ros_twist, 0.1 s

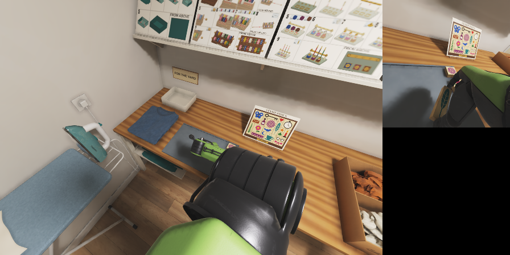R 287 -477 93, 16 -8 -98, -46 -89 0, 50, tips 15 2 124, 15 91 125, 6 43 72, -10 40 64. Base. Head -52 49. Camera 98 -62 828, 41 -52 -75, -78 -62 0

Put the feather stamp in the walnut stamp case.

twist: {linear: {x: -0.101, y: -0.072, z: 0.002}, angular: {x: -0.12, y: 0.29, z: 1.15}}
gripper: {position: 0.048}
thumb: {thumb_x: 0.000, thumb_y: 0.000, thumb_z: 0.000}
index: {index_x: 0.000, index_y: 0.000, index_z: 0.000}
middle: {middle_x: 0.000, middle_y: 0.000, middle_z: 0.000}
ring: {ring_x: 0.000, ring_y: 0.000, ring_z: 0.000}
cmd_vel: {linear: {x: 0.000, y: 0.000}, angular: {z: 0.00}}
head: {pan: 0.00, tilt: 0.00}
